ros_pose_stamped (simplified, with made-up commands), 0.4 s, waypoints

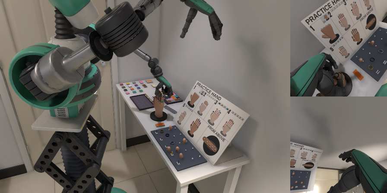R 492 14 630, 0 0 -100, 100 0 0, 96, tips 15 -12 123, 21 106 124, 4 106 125, -13 107 122, -28 104 102. L 390 393 167, -21 -26 -94, -97 -6 23, 18, tips 16 -23 106, 17 -71 107, 6 -43 74, -10 -40 66, -22 -39 59. Base. Camera 336 -772 792, -4 88 -47, 100 5 1
right_pose: {position: {x: 0.4918, y: 0.0137, z: 0.6300}, orientation: {x: -0.707, y: -0.707, z: 0.002, w: 0.001}}
right_gripper: {position: 0.0960}
right_thumb: {thumb_x: 0.0149, thumb_y: -0.0120, thumb_z: 0.1231}
right_index: {index_x: 0.0211, index_y: 0.1056, index_z: 0.1242}
right_middle: {middle_x: 0.0039, middle_y: 0.1063, middle_z: 0.1253}
right_ring: {ring_x: -0.0126, ring_y: 0.1067, ring_z: 0.1216}
right_little: {little_x: -0.0282, little_y: 0.1044, little_z: 0.1022}
left_pose: {position: {x: 0.3901, y: 0.3931, z: 0.1667}, orientation: {x: 0.728, y: -0.665, z: 0.011, w: 0.169}}
left_gripper: {position: 0.0184}
left_thumb: {thumb_x: 0.0165, thumb_y: -0.0235, thumb_z: 0.1061}
left_index: {index_x: 0.0168, index_y: -0.0706, index_z: 0.1075}
left_middle: {middle_x: 0.0063, middle_y: -0.0433, middle_z: 0.0741}
left_ring: {ring_x: -0.0100, ring_y: -0.0404, ring_z: 0.0659}
left_little: {little_x: -0.0218, little_y: -0.0389, little_z: 0.0591}
base: {forward: 0.0000, left: 0.0000, turn_left: 0.000}

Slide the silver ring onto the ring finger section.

right_pose: {position: {x: 0.4912, y: 0.0135, z: 0.6302}, orientation: {x: -0.707, y: -0.707, z: 0.002, w: 0.001}}
left_pose: {position: {x: 0.4012, y: 0.3452, z: 0.1867}, orientation: {x: 0.841, y: -0.529, z: 0.025, w: 0.106}}
left_gripper: {position: 0.0181}
left_thumb: {thumb_x: 0.0163, thumb_y: -0.0236, thumb_z: 0.1062}
left_index: {index_x: 0.0167, index_y: -0.0710, index_z: 0.1074}
left_middle: {middle_x: 0.0063, middle_y: -0.0433, middle_z: 0.0742}
left_ring: {ring_x: -0.0100, ring_y: -0.0404, ring_z: 0.0661}
left_little: {little_x: -0.0208, little_y: -0.0391, little_z: 0.0600}
base: {forward: 0.0000, left: -0.0001, turn_left: 0.000}
